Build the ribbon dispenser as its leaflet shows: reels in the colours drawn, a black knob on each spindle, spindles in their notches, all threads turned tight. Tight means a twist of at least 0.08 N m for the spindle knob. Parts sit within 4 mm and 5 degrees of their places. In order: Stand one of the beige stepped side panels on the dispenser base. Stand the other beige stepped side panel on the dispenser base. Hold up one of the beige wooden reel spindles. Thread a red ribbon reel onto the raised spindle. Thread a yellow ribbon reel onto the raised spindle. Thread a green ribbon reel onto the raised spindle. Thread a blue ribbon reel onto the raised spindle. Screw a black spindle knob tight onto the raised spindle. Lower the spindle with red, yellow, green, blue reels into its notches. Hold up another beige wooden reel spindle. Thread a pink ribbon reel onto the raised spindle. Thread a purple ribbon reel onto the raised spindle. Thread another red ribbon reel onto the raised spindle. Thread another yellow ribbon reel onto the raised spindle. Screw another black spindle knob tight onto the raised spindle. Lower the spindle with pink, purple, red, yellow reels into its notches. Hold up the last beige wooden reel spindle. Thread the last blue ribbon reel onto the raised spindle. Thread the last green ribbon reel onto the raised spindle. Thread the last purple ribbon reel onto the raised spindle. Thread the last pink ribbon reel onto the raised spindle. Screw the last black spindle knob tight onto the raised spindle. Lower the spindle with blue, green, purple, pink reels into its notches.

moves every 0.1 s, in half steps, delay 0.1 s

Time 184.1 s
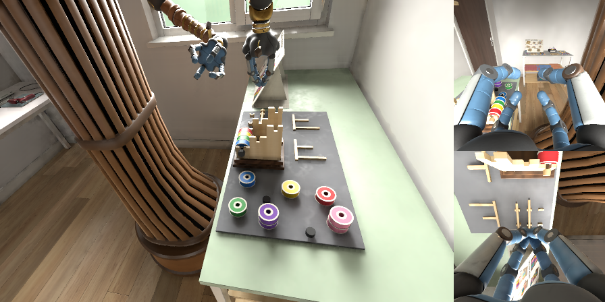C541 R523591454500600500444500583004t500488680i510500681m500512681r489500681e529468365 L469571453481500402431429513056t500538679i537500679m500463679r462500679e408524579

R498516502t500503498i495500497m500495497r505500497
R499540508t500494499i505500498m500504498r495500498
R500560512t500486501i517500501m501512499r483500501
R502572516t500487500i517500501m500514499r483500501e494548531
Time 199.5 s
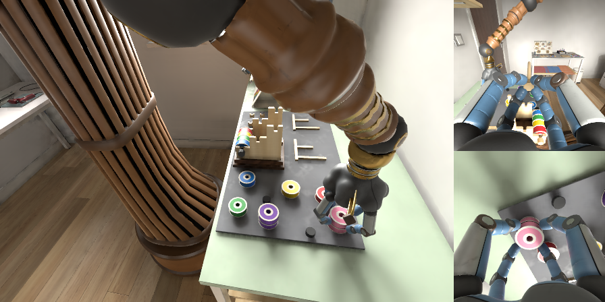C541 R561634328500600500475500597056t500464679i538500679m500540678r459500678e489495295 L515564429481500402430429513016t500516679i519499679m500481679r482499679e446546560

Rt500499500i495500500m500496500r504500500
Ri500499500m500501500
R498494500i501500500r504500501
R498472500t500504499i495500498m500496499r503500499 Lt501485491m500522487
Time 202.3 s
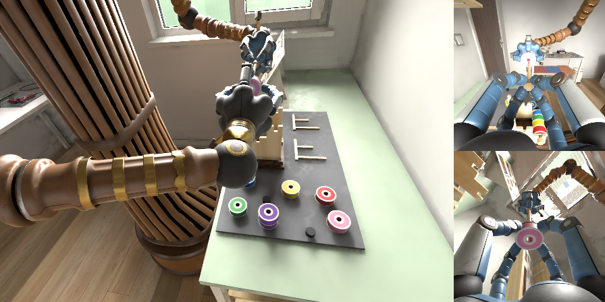C541 R508563384518501598500400501051t500466678i534500678m499536678r464500678e398533291 L516564429481500402431429513016t500516679i519499679m500481679r482499679e446546559

R499498508 Lt501485492
Lt501485492
Lt501485491
Lt501485491
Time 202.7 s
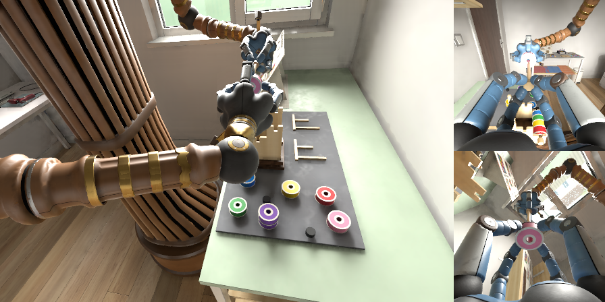C541 R508563384518501598500400501051t500466678i534500678m499536678r464500678e398533291 L515564429481500402430429513016t500516679i519499679m500481679r482499679e446546560

Lt501485491
R496502503502502500500i482499492m501483493r515501494 Lt501485491
R495504505504502499500 Lt501485491
R495504511504502499500 Lt501485491
R498502514 Lt501485491
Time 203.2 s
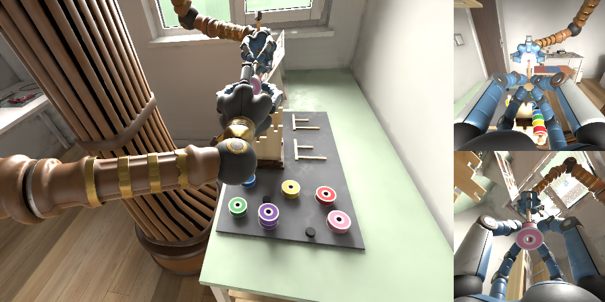C541 R507563385519499598500400499051t500466678i534500678m500536678r464500678e397535293 L515564429481500402430429513016t500516679i519499679m500481679r482499679e446546560

R500500516 Lt501485491
R502498518 Lt501485491
R503498520 Lt501485491
R501498524 Lt501485491
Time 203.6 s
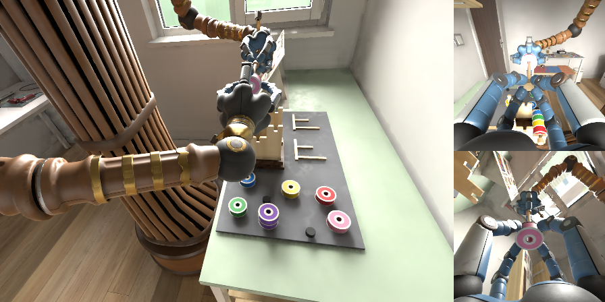C541 R508564389519498598500400498051t500466678i534500678m500536678r464500678e398536294 L515564429481500402430429513016t500516679i519499679m500481679r482499679e446546560

R501500526e511506505 Lt501485491
R504500528e513506504 Lt501485492
R503498522e511506505 Lt501485492
R500498512e504502501 Lt501485492
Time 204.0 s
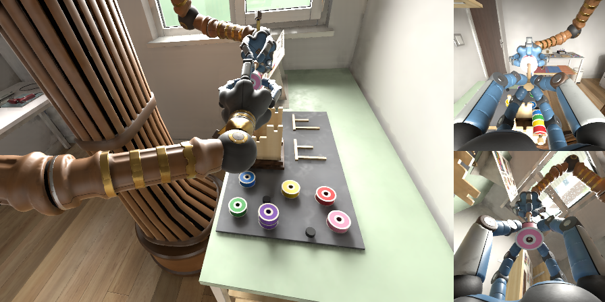C541 R509564394519498598500400498051t500466678i534500678m500536678r464500678e400538295 L515564429481500402430429513016t500516679i519499679m500481679r482499679e446546560

Re502500500 Lt501485491
Lt501485491
Lt501485491
Lt501485491
Rt500508496i486500494m501487495r511500496 Lt501485491
